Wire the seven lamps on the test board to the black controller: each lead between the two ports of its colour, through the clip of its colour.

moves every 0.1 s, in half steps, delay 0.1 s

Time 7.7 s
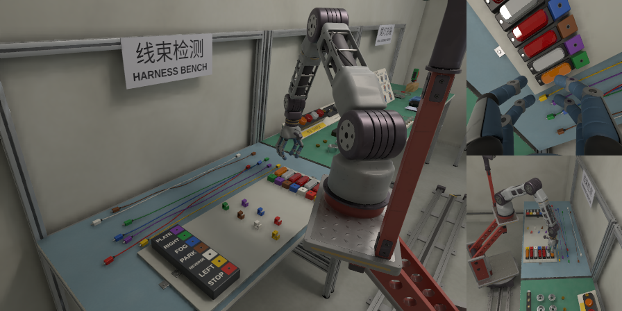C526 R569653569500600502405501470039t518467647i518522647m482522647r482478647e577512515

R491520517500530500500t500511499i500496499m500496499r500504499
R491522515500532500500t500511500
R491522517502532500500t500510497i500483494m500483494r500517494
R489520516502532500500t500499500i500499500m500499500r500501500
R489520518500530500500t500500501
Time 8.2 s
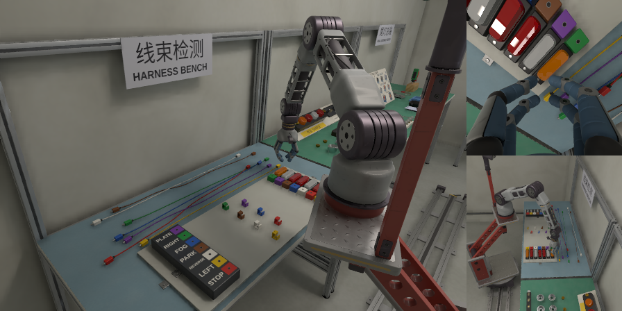C526 R567658573500600502400500498012t518484645i518511644m482511644r482489644e575518518

R491520517500530500500t500509498i500491497m500491497r500509497
R491522517500532500500t500525489i500469483m500469483r500531483
R491522517502532500500t500499500i500504501m500504501r500496501
R489522516502532500500
R489520516500532500500m500512504r500488504
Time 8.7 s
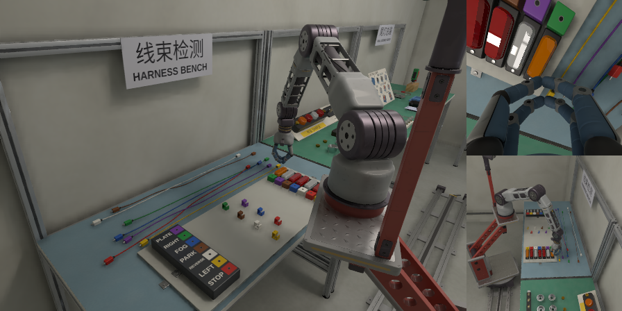C526 R564664578501600502403500526001t518489644i518506643m482508643r482492643e573524522

R489520516500532500500t500496502
R491522517500530498500t500499501m500502501r500498501
R491522517502530498500
R489522516502532500500
R491520517502532500500
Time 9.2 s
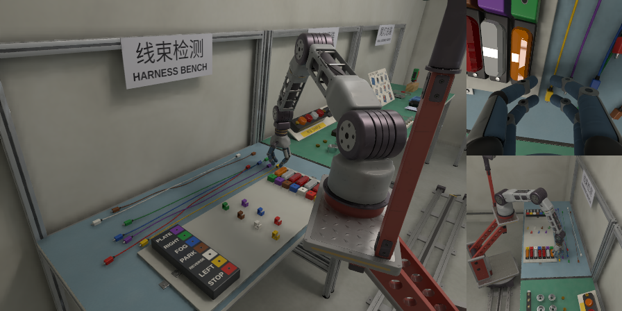C526 R562669582502600502415500552018t518483647i518517646m482517647r482483647e571531524

R491520517500530500500
R492518513500524500500
R494512509500518500500
R497506506500510500500
hold
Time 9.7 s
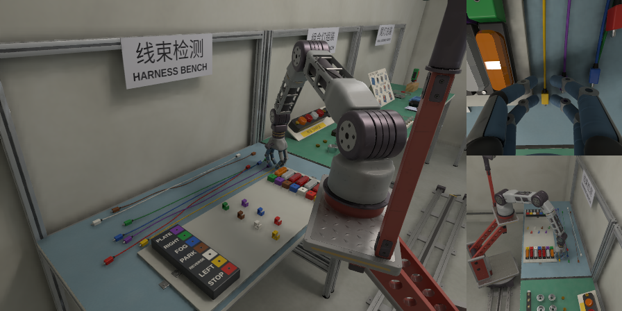C526 R560673585502600502428500570018t518483647i518517646m482517647r482483647e570537526

hold
hold
R512494512
R524490524
R533486534
R531488534
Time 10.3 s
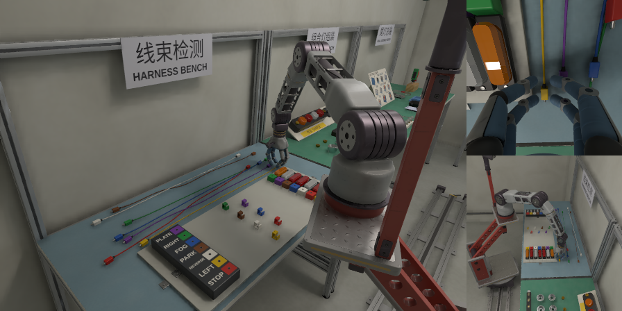C526 R562672588502600502429500570018t518483647i518517646m482517647r482483647e571538527

R524502524
R514520515
R505528505
R502526502t500502500i500499501m500498500r500502500
R500518500m500499500r500501500
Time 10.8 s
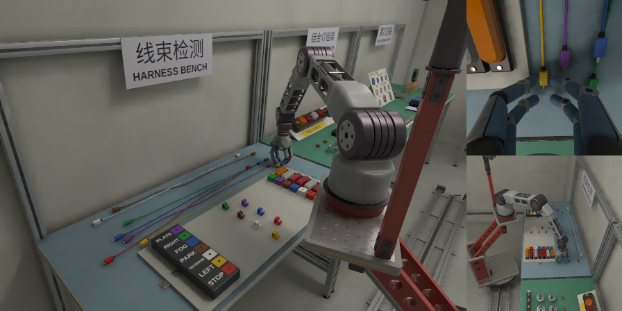C526 R567674593502600502429500570018t518483647i518517646m482517647r482483647e575543529

R498510500t500511496i500484494m500483494r500517494
Rt500524487i500466480m500465480r500535480
R502502500t500532480i500457469m500457469r500543469
R510500510t500525486i500465479m500472482r500528482
R521500520t500518491i500474486m500480489r500520489
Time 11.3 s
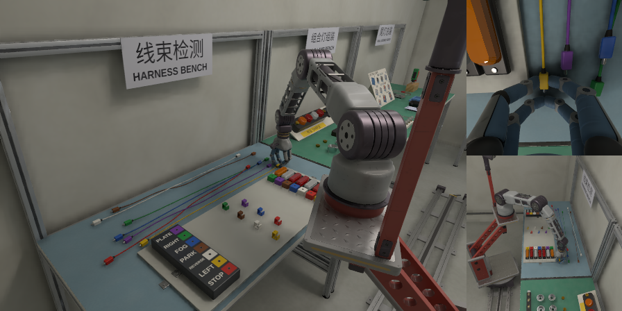C526 R567677593502600502429500570008t518489645i518512645m482505642r482495642e574545529

R526500525t500516492i500476488m500483491r500517491
R526500527t500516493
R526500527
R522500524t500512495i500482492m500487494r500513494
R516498515t500504498i500494498m500495498r500505498
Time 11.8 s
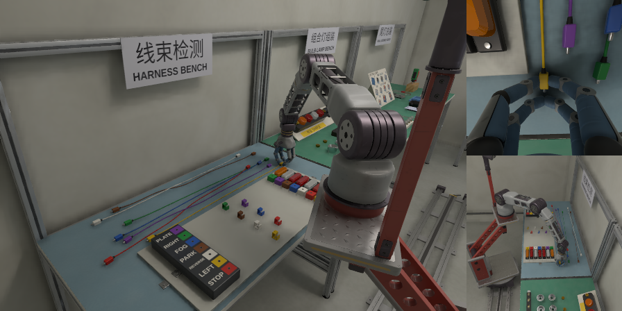C526 R573677599502600502429500570008t518488645i518512645m482505643r482495643e578549530

R505498507t500500499i500501500m500500499r500500499
Rm500500499r500500499
R500498500t500500499m500500499r500500499
R500488498t500499500i500500499m500501500r500499500
R495478495
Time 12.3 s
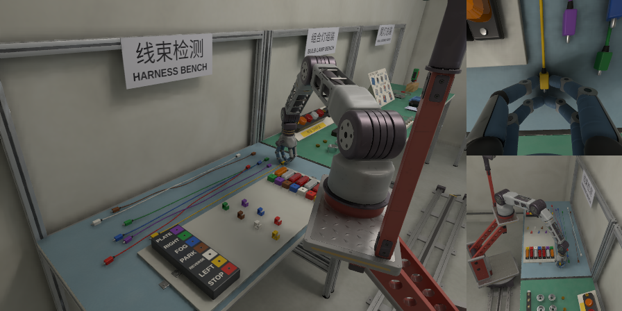C526 R575676601502600502429500570012t518487645i518515646m482507643r482493643e580550531

R482470485
R470470471m500499500r500501500
R466478464500502500500
R467488466i500500501m500502501r500498501
R481496481500500500500t500499501i500501501m500506502r500494502
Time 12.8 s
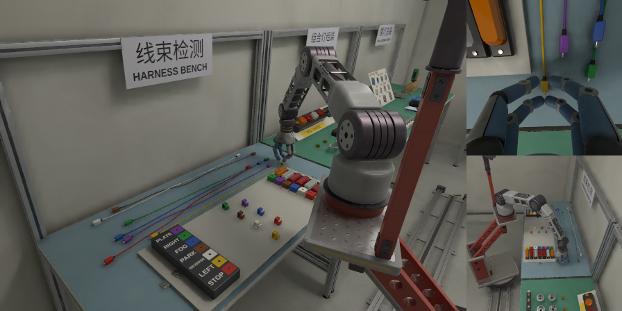C526 R570670596502600502429500570013t518486645i518515645m482508643r482492643e577541528

R493498493t500498501i500502501m500507502r500493502
Rm500507502r500493502
Ri500501501
R500502500i500501501
R500512500m500502501r500498501
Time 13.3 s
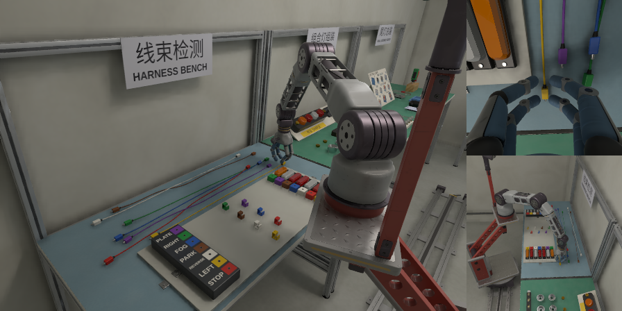C526 R567670593502600502429500570016t518484646i518516646m482515646r482485646e575539527

R498522500500498500500
R498526502
R498526502500498500500
R500524500
R500522498t500501500i500498500m500499500r500501500
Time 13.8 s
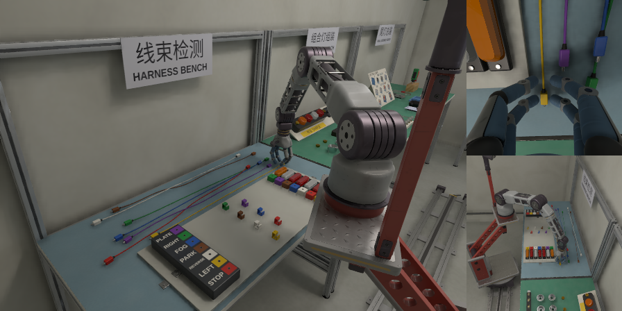C526 R567675594502600502428500569017t518484646i518517647m482517646r482483646e575543529

R500514500t500504500i500495500m500495500r500505500
R500512500
Rt500504500m500495500r500505500
R503512496t500504500i500496500m500499500r500499500
Rm500501500
